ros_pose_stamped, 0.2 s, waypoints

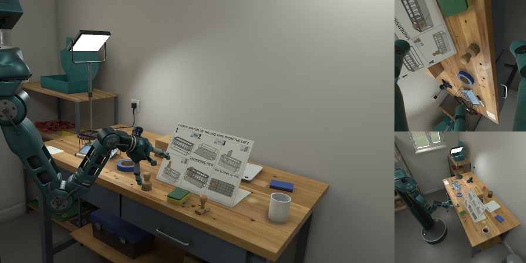R 479 227 189, 21 65 -73, -94 -7 -33, 148, tips 0 -85 153, 73 42 153, -73 42 153. Base. Camera 616 -1030 704, 4 96 -28, 100 -2 7
pose: {position: {x: 0.4791, y: 0.2271, z: 0.1890}, orientation: {x: -0.718, y: 0.591, z: 0.135, w: 0.342}}
gripper: {position: 0.1478}
thumb: {thumb_x: 0.0000, thumb_y: -0.0846, thumb_z: 0.1525}
index: {index_x: 0.0731, index_y: 0.0422, index_z: 0.1528}
middle: {middle_x: -0.0731, middle_y: 0.0422, middle_z: 0.1526}
base: {forward: 0.0000, left: 0.0000, turn_left: 0.000}

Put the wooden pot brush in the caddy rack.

pose: {position: {x: 0.4799, y: 0.2671, z: 0.1590}, orientation: {x: -0.687, y: 0.641, z: 0.194, w: 0.283}}
gripper: {position: 0.1277}
thumb: {thumb_x: 0.0000, thumb_y: -0.0711, thumb_z: 0.1527}
index: {index_x: 0.0631, index_y: 0.0362, index_z: 0.1528}
middle: {middle_x: -0.0618, middle_y: 0.0354, middle_z: 0.1528}
